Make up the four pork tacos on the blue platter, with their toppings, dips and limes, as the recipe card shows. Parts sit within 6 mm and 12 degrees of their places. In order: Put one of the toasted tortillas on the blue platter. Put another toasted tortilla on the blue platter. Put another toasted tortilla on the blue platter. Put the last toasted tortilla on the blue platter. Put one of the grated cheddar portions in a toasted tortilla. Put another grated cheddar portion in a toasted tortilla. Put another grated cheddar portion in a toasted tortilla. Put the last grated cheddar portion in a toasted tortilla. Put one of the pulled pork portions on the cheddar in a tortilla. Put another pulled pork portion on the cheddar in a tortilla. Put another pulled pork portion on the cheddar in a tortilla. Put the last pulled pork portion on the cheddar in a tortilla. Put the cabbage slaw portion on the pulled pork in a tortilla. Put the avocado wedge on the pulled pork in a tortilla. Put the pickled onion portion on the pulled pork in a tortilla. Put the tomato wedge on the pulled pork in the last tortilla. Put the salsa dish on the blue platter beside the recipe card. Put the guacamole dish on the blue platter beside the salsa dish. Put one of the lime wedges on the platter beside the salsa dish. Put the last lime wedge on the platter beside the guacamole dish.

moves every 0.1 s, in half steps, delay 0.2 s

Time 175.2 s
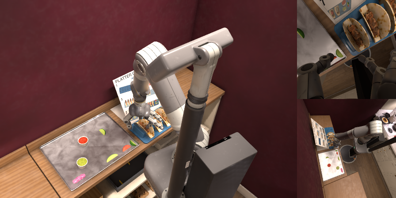C541 R499772500501600500599499514075t500450676i530624657m500548678r470625657e510623444

R415508409499454502500
R418514411499454502500
R424524419500458500500
R435532431499464502500
R459536456499478502500
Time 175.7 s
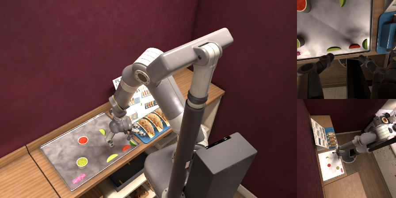C541 R478773477500600500585500553075t500450676i530624657m500548678r470625657e508622431

R481532479499490502500
R495518493499496502500
hold
R502500501
hold
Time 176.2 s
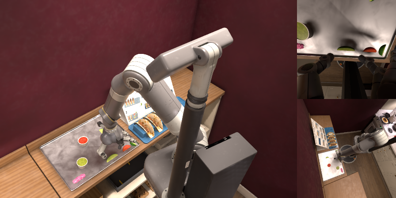C541 R468782466500600500573499568075t500450676i530624657m500548678r470625657e501627429

hold
R500506500t500505500m500495500
R502514501
R502518501t500505500m500495500
R500518503t500505500m500495500
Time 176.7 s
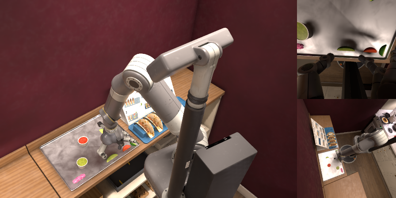C541 R468783466500600500573500568072t500451676i530624657m500546678r470625657e500627430

R500516500t500502500i500500501m500497500r500499501
R501518498t500505499i500496504m500492499r500494505
R500524500t500501500i500500501m500498500r500499500
R499528502t500505499i500497502m500494499r500498502
R500526500t500501501i500502498m500502501r500504497
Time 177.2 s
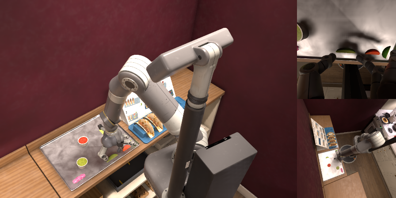C541 R468788466500600500573500568059t500457675i530623658m500539678r470622659e497630432

R500520500i500502498
Ri500503497
Rt500499500i500505496
Ri500505496m500503500
Rt500498500i500505496
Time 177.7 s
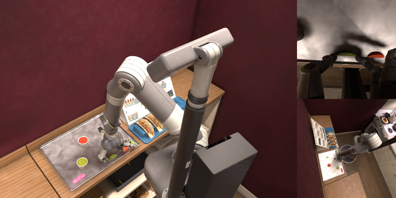C541 R468792466500600500573500568056t500459676i530620661m500538678r470625657e493633435

Rt500504500m500497500
R502504501m500496501
hold
Rt500505500
Rt500505500m500495500
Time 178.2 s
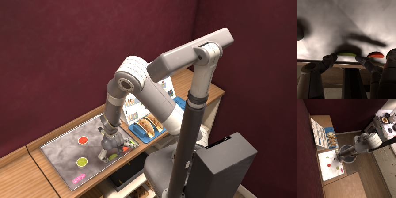C541 R468792467500600500573500568053t500461676i530624658m500537678r470625657e493633435

hold
Rt500505500m500499500
Rt500505500
hold
Rt500505500
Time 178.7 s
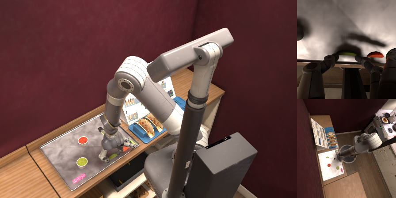C541 R468792467500600500573500568048t500465676i530623658m500536678r470625657e493633435

Rt500505500m500499500
hold
Rt500502499i500501499m500496499r500499501
Rt500505498i500498501m500491498r500496503
Rt500507498i500494505m500487498r500492507
Ri500491507m500487498r500492507
Ri500493506r500492506
Ri500495504r500492506
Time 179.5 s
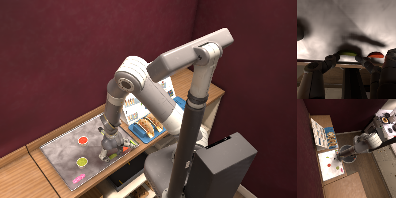C541 R468792467500600500573500568046t500468676i530618662m500537678r470621660e493633435

Ri500497502r500492505
R500502500r500492505
R500492500i500498501r500492505
R500476500i500498501r500492505
R500450500i500497502r500492504
